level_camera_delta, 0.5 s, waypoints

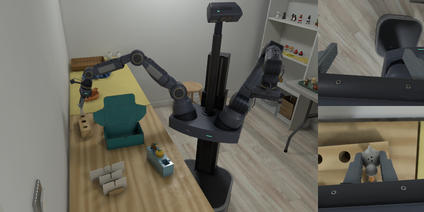R -502 774 1452, -34 93 -13, -37 0 93, 26. L 506 598 1068, 0 100 0, -91 0 41, 110. Base. Camera 917, 0 47 88, 100 -1 0

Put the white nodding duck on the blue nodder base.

R595342416501465500490 L500500500500500500500 B500500500
